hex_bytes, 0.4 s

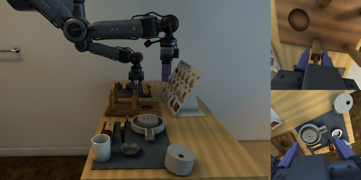R 131 214 824, 0 100 0, -24 0 -97, 94. L 4 413 1223, -1 100 1, -99 -1 10, 35. Base. Camera 528, 0 32 95, 100 1 0

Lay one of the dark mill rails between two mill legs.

8008008008008008000007FF802727800800800A13800800800
